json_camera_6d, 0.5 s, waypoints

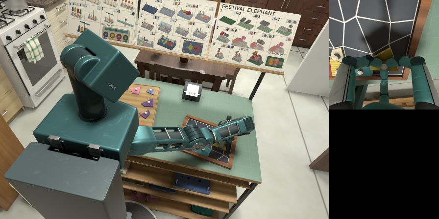R 297 186 1137, -8 70 71, 63 59 -51, 11, tips 0 -14 135, 12 7 135, -12 7 135. Base. Camera 965, 8 -70 -71
{"arm": {"position": [0.297, 0.186, 1.137], "rotation": [0.775, -0.407, 0.484, 0.628, 0.586, -0.512], "gripper": 0.011, "thumb": [0.000, -0.014, 0.135], "index": [0.012, 0.007, 0.135], "middle": [-0.012, 0.007, 0.135]}, "base": [0.000, 0.000, 0.000]}

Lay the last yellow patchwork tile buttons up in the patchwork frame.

{"arm": {"position": [0.296, 0.198, 1.144], "rotation": [0.775, -0.407, 0.484, 0.628, 0.586, -0.512], "gripper": 0.000, "thumb": [0.000, -0.007, 0.131], "index": [0.000, 0.000, 0.126], "middle": [0.001, 0.000, 0.125]}, "base": [0.000, 0.000, 0.000]}
